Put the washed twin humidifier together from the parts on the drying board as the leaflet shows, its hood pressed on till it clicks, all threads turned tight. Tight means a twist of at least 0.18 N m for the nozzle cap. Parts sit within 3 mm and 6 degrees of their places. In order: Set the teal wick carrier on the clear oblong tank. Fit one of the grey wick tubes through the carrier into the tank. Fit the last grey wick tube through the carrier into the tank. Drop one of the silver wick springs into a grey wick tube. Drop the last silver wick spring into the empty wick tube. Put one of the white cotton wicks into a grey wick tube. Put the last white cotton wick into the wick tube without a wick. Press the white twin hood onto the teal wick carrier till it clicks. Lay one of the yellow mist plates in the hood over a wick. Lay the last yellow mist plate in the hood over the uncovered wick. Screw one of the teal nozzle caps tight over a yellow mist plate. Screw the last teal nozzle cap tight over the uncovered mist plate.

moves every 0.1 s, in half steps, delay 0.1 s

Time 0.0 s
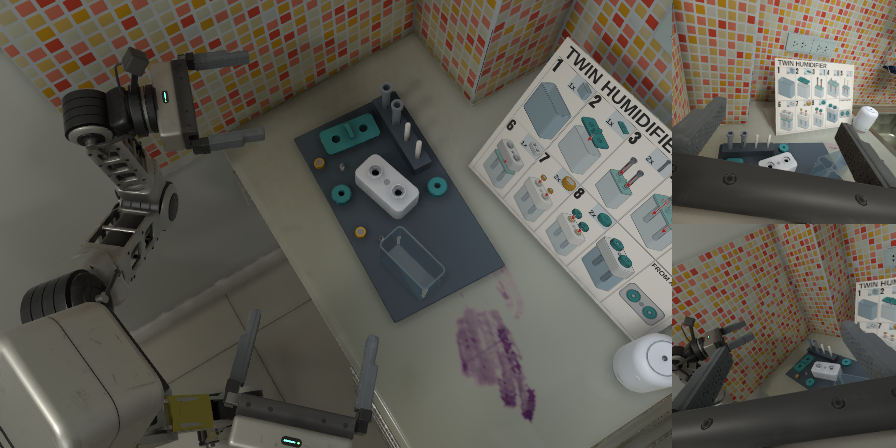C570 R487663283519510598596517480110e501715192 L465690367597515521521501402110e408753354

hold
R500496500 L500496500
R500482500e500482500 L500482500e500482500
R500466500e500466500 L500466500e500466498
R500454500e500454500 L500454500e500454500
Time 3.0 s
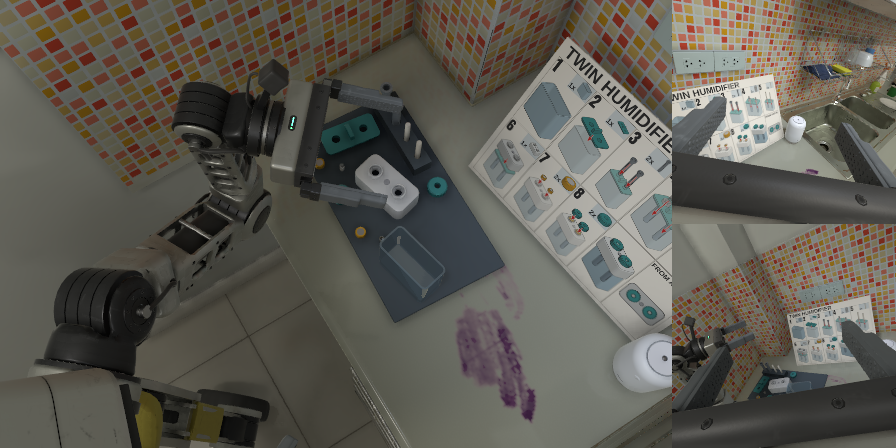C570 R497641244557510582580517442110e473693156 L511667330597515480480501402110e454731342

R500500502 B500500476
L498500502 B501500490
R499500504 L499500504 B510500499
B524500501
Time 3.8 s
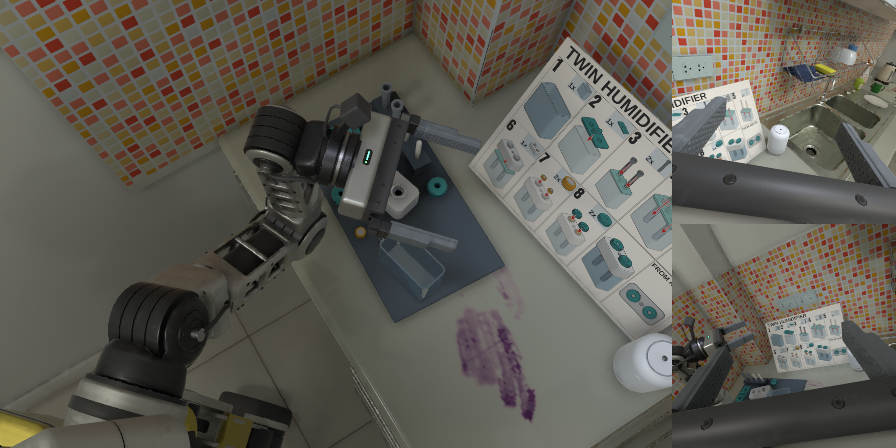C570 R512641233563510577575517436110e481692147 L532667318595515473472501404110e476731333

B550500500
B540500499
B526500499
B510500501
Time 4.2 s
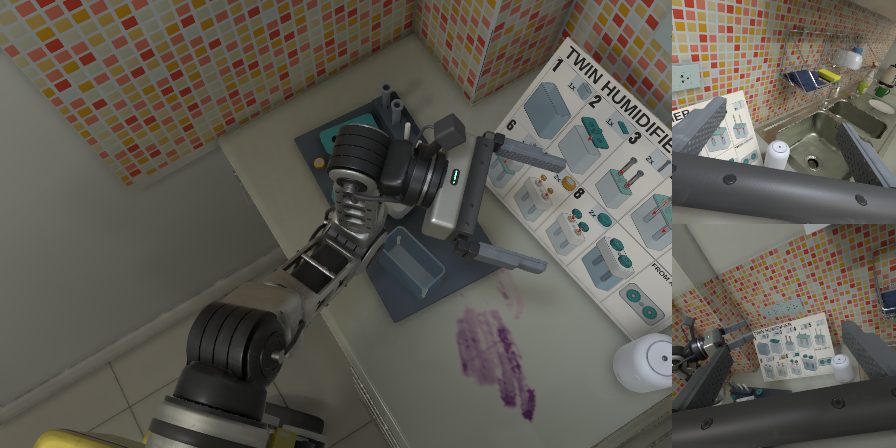C570 R533641227563511577575517436110e502693141 L554668312595515473472501404110e497731327

B500500508
B497500520
L498500502 B499500533
B500500546
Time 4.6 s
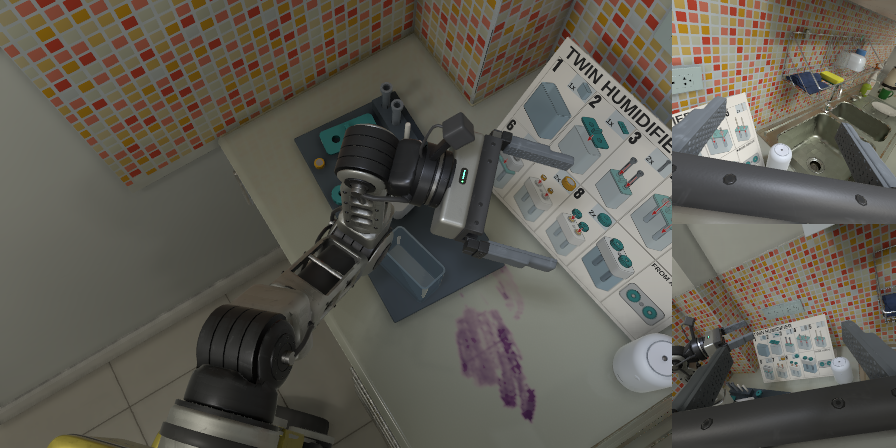C570 R535641229561510579577517438110e506693142 L553667314596515475475501403110e497731328

R501500504 B501500556
L497500503 B501500565
B501500571
B500500576
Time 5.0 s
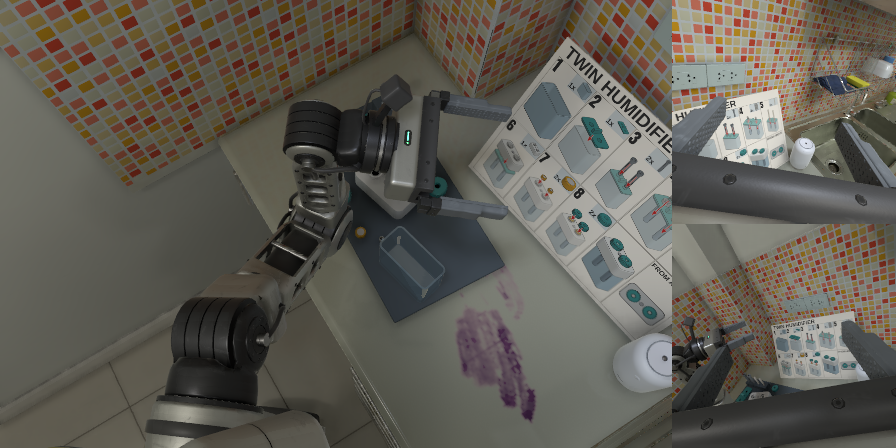C570 R534641244548510587586517451110e519692154 L538667331598515491490501400110e481731336

B500500577
B500500576
B500500572
B500500567
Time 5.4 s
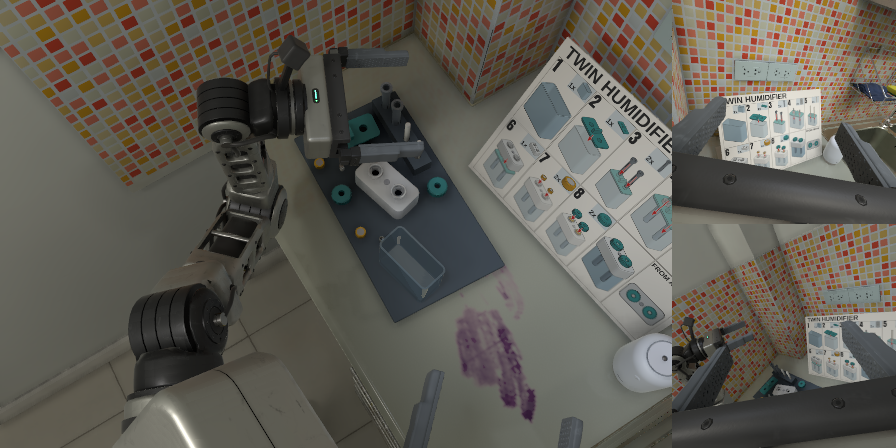C570 R528641265527510596594517472110e534692174 L513667351598515513513501401110e456731342

B500500559
B500500548
L502500500 B500500536
R502500498 B500500524
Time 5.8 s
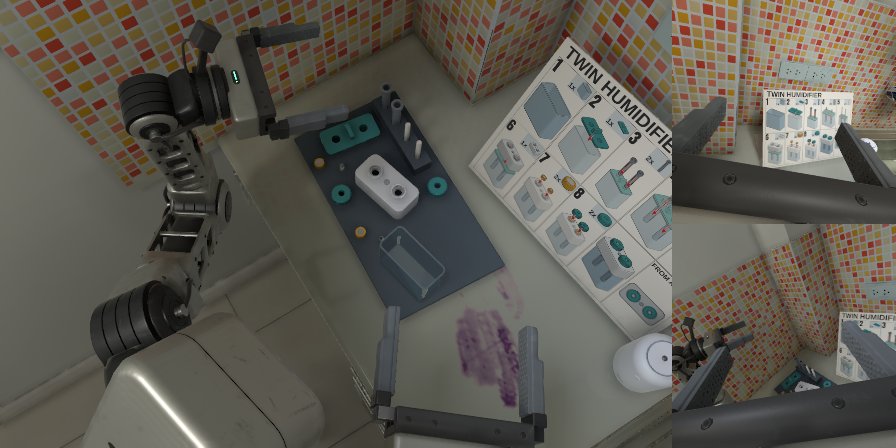C570 R520641280510510599598517489110e543692192 L490667362594515530530501405110e435731343

L504500499 B500500511
R502500498 L503500497
hold
hold
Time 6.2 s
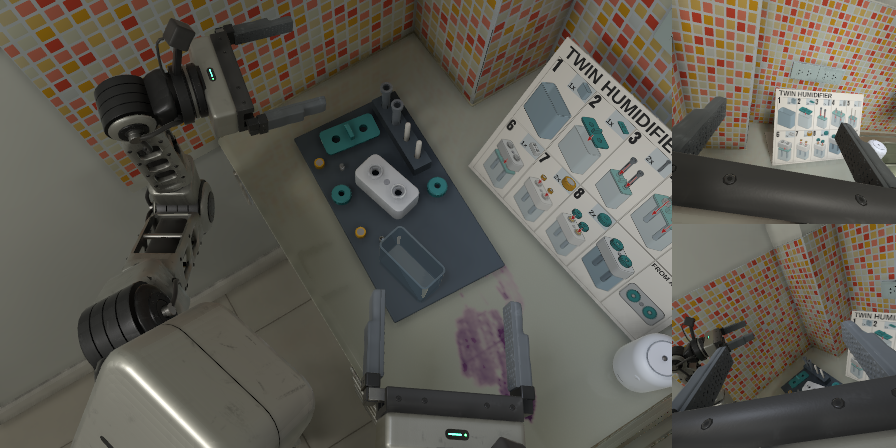C570 R518641284505510599598517493110e544692196 L484667364593515534534501406110e430731343

hold
L498496500497502507500
L494490499497506515500e465460528
L489486498495508522500e445438537
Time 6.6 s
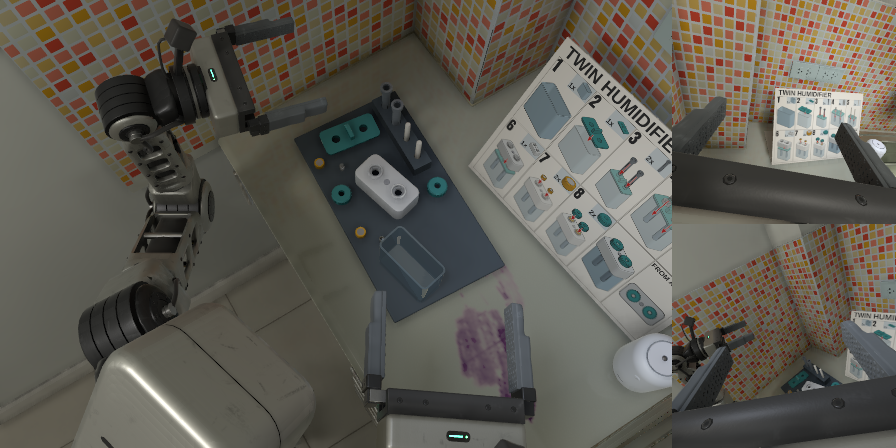C570 R518641283505510599598517493110e544692196 L485667364593517534534501406110e430730344

L487488499492508528500e439428538
L487498499490510531500e445430529
L487510497493512532500e459442519
L485524497493512532500e468458511
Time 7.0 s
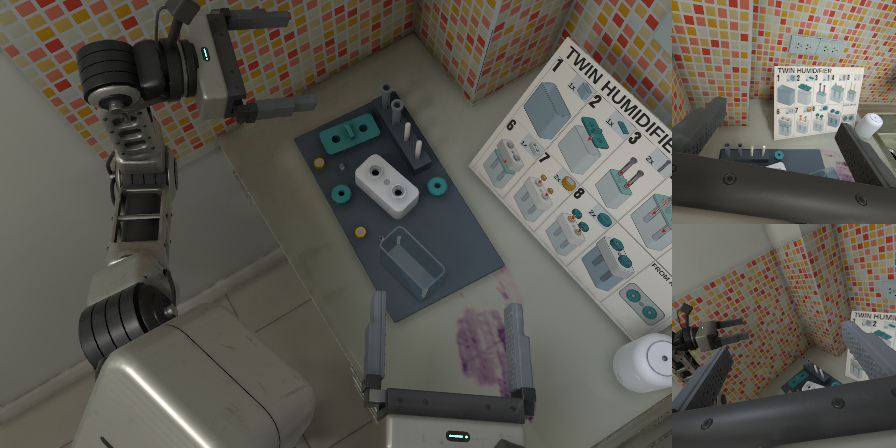C570 R518641283505510599598517493110e544692196 L482665363590536526527502404110e418716351

L484536500492510530500e466470504
L484550500490510531500e464482496
L485562497491510533500e463490492
L485574497493510532500e462500486
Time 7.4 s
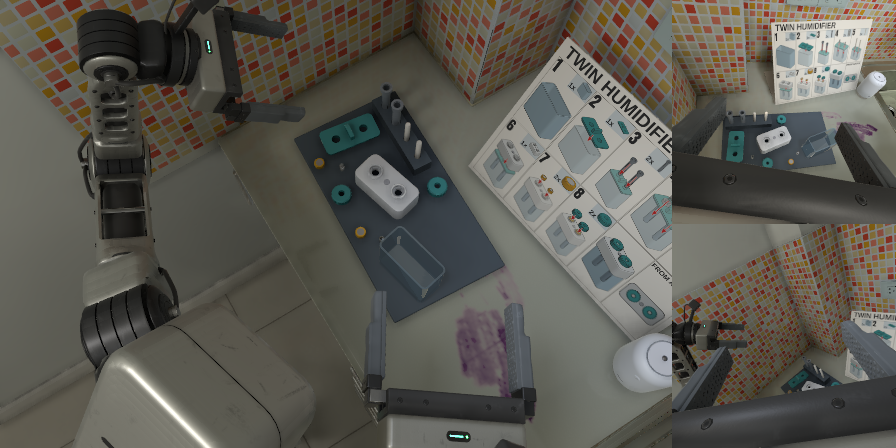C570 R518641283505510599598517493110e544692196 L479673363580557517519502402110e411709352

L485580497492510530500e464506484
L485570499493508524500e467506483
L489552498496506517500e472502486
L494528499498504509500
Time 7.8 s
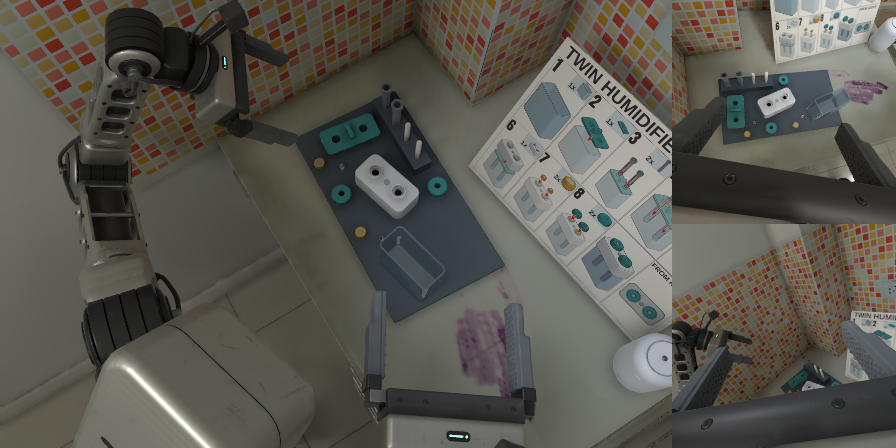C570 R518641283505510599598517493110e544692196 L476688363567574508511500401110e403710349

hold
hold
hold
L503496514500492502460
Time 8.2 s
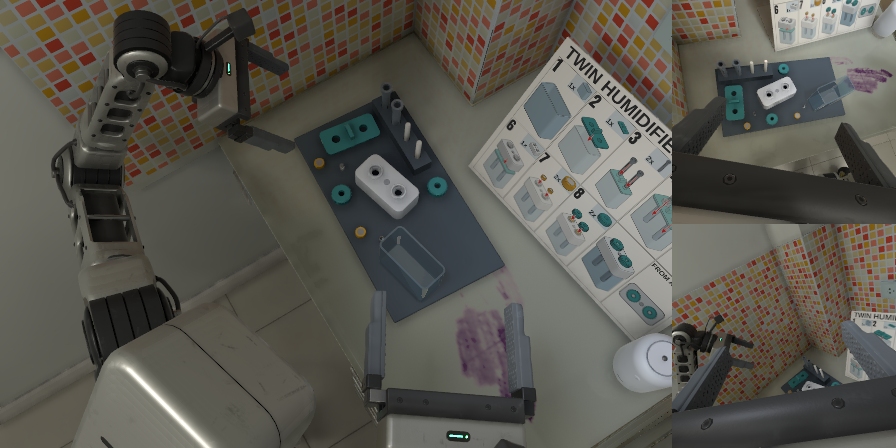C570 R518641283505510599598517493110e544692196 L475692363564576506509500400110e401710348

L505494532500482502460
L507500548498472502460
L509508559499464504460
L513520559499462504500
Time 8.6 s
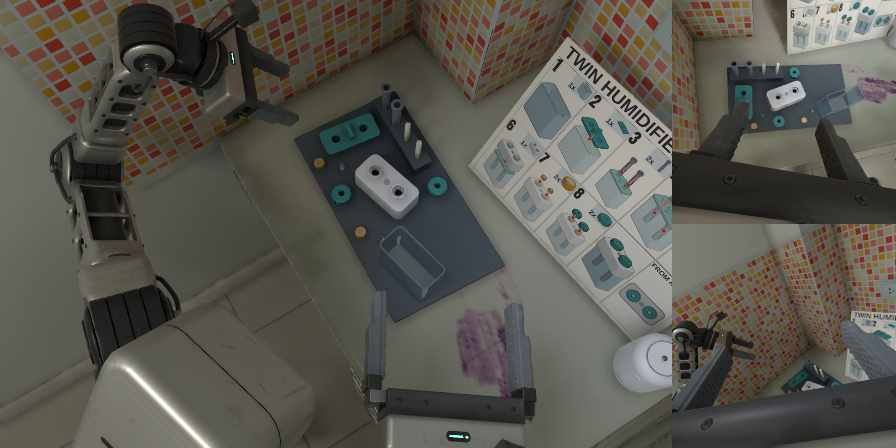C570 R518641283505510599598517493110e544692196 L476692370561578515524499403037e402706350

L513526548499464504500
L508518527500478502500
L502506510
L498502500500498500500
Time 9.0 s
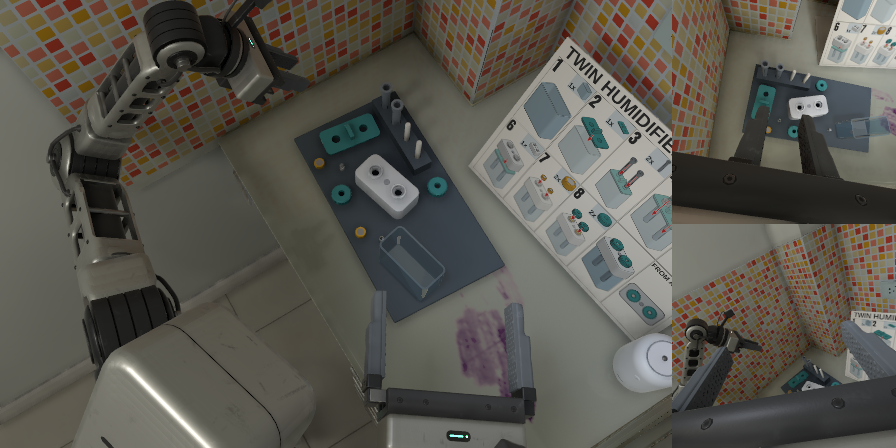C570 R518641283505510599598517493110e544692196 L478696378555579526543500410030e401705350

hold
L500500500
hold
hold
Le513512503
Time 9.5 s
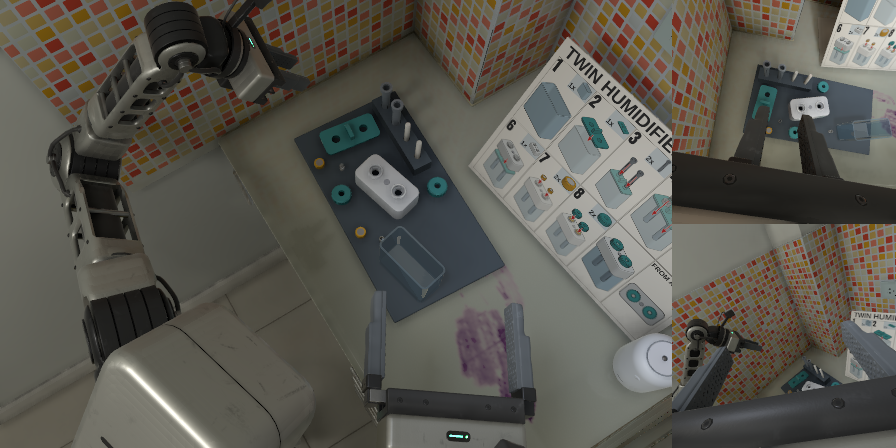C570 R518641283505510599598517493110e544692196 L478696378555579527544500410030e401705350

Le521520503
Le523520503
hold
hold
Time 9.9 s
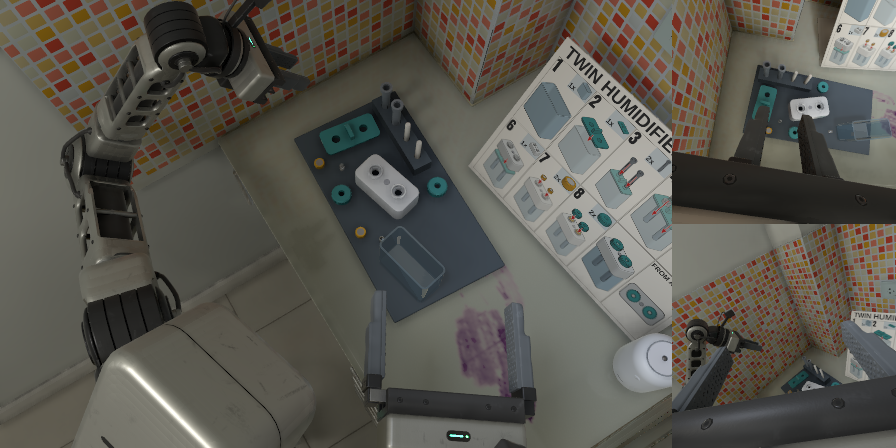C570 R518641283505510599598517493110e544692196 L478696378555579527544500410030e405708351

hold
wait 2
L498500500e489494498
Le479484497
Le474480495
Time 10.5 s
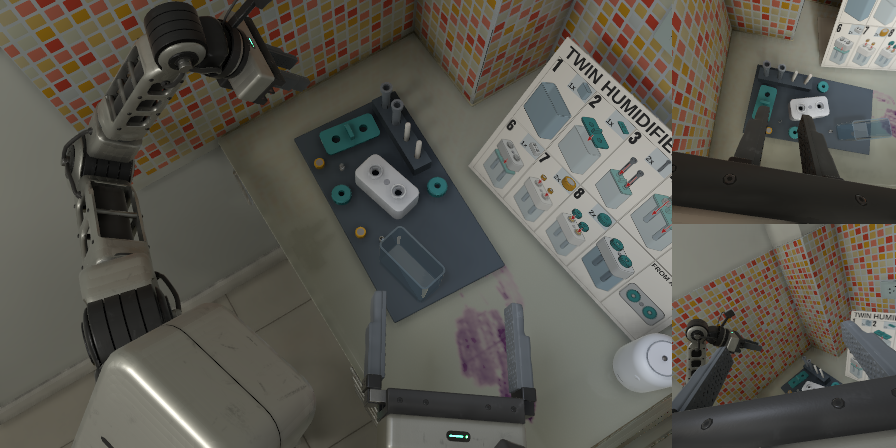C570 R518641283505510599598517493110e544692196 L478696378555579527544500410030e404708350

L502498500e479480497
Le483484498
L502500500
hold
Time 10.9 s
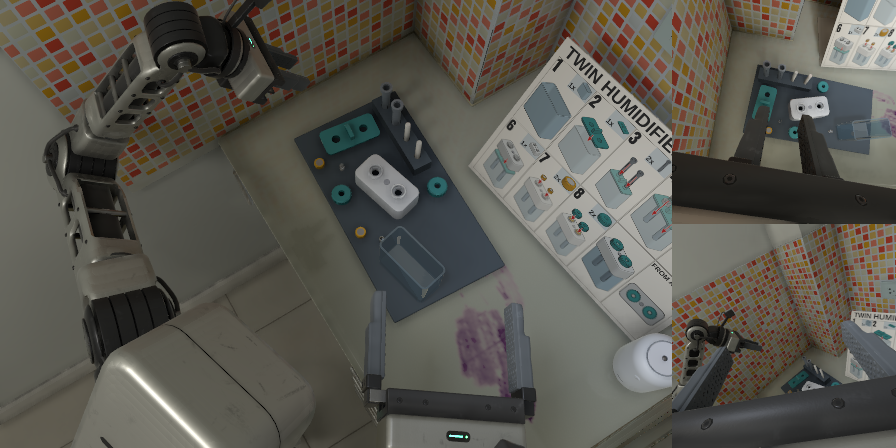C570 R518641283505510599598517493110e544692196 L478696378555579527544500410030e400704350

hold
hold
hold
Le511512502
Le521522503
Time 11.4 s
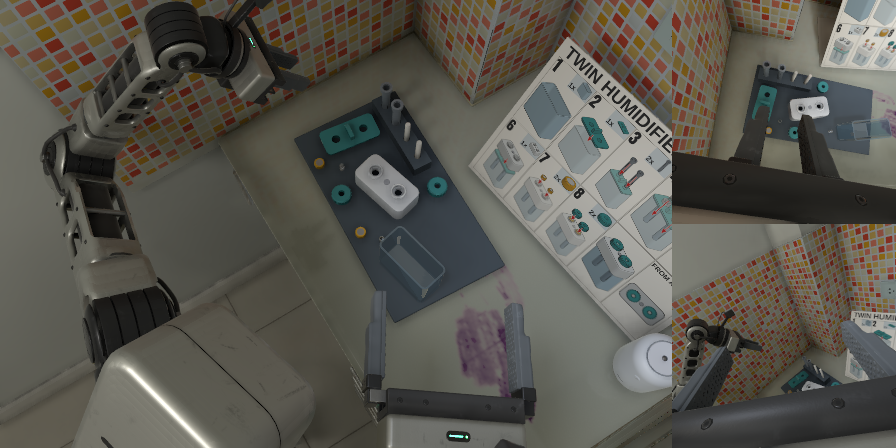C570 R518641283505510599598517493110e544692196 L478696378555579527544500410030e400704350

Le526524505
Le523520503
hold
hold
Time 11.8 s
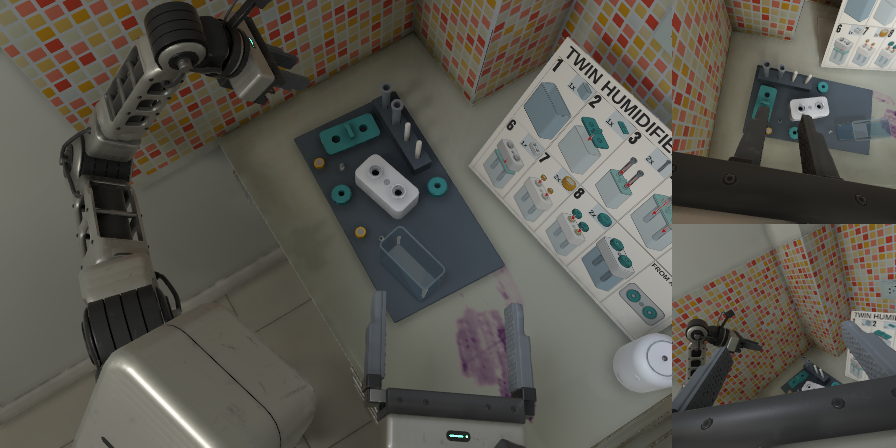C570 R518641283505510599598517493110e544692196 L478696378555579527544500410030e405708351

hold
hold
L507520513498484500500
L516542525498468502500
L519556529498462502500
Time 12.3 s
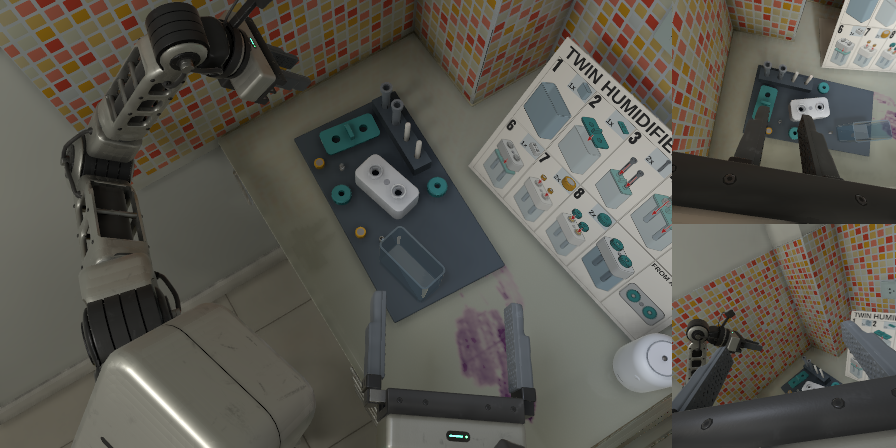C570 R518641283505510599598517493110e544692196 L479697379554579529548499412030e405709350

L519556529498462502500
L518556527497460503500
L518554525497460503500
L515556523497462503500
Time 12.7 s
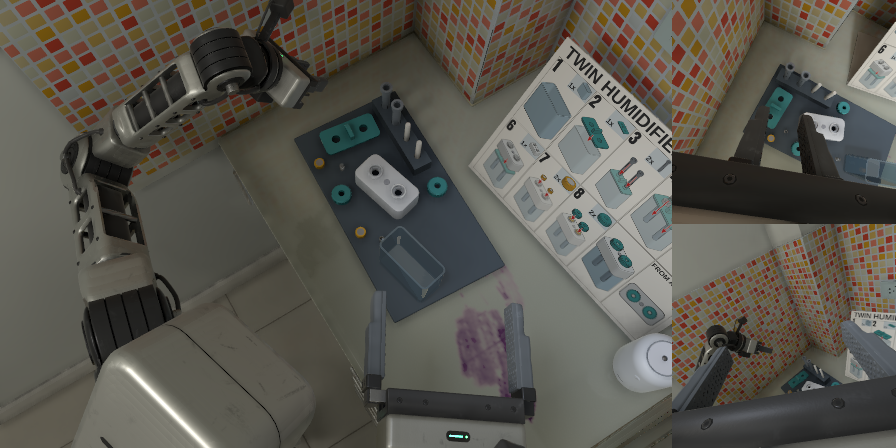C570 R518641283505510599598517493110e544692196 L483709385541581541571499429030e404708350

L515558519497462503500
L513558513496462501500
L514560507496462501500
L515560505496462501500e518458518
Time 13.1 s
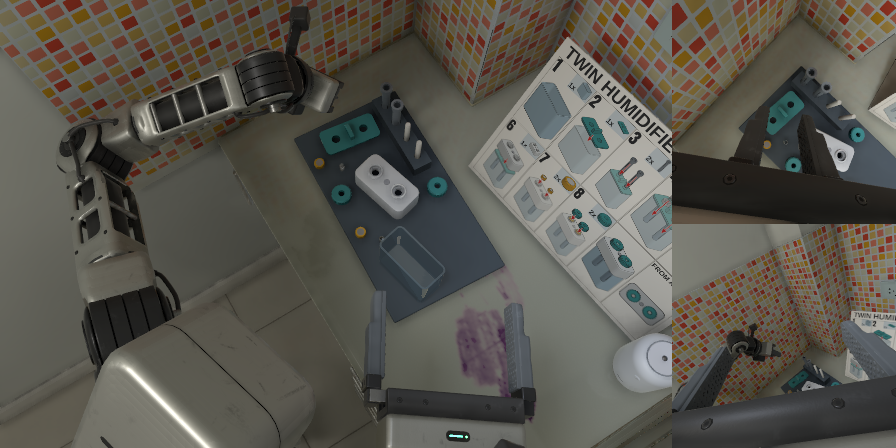C570 R518641283505510599598517493110e544692196 L486722390527583548588499452030e405703353

L515558505496462501500e526430523
L511550504496468499500e525378521
L503542503496472499500e536340513
L502538502496474501500e556360504
